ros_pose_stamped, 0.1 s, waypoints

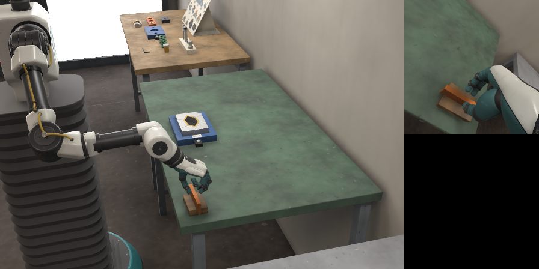R 450 -506 69, 0 0 -100, 100 2 0, 20, tips 15 30 124, 24 65 125, 6 64 125, -10 40 66, -22 39 60. Base. Camera 211 -1681 918, 20 86 -48, 97 -24 -3
pose: {position: {x: 0.4504, y: -0.5060, z: 0.0688}, orientation: {x: 0.700, y: 0.714, z: -0.001, w: 0.001}}
gripper: {position: 0.0199}
thumb: {thumb_x: 0.0147, thumb_y: 0.0295, thumb_z: 0.1241}
index: {index_x: 0.0236, index_y: 0.0645, index_z: 0.1252}
middle: {middle_x: 0.0062, middle_y: 0.0644, middle_z: 0.1255}
ring: {ring_x: -0.0098, ring_y: 0.0403, ring_z: 0.0664}
little: {little_x: -0.0215, little_y: 0.0390, little_z: 0.0599}
base: {forward: 0.0000, left: 0.0000, turn_left: 0.000}

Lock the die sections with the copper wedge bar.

pose: {position: {x: 0.4504, y: -0.5060, z: 0.0548}, orientation: {x: 0.702, y: 0.712, z: -0.002, w: 0.001}}
thumb: {thumb_x: 0.0146, thumb_y: 0.0294, thumb_z: 0.1241}
index: {index_x: 0.0237, index_y: 0.0641, index_z: 0.1253}
middle: {middle_x: 0.0069, middle_y: 0.0641, middle_z: 0.1248}
ring: {ring_x: -0.0099, ring_y: 0.0403, ring_z: 0.0666}
little: {little_x: -0.0213, little_y: 0.0391, little_z: 0.0600}
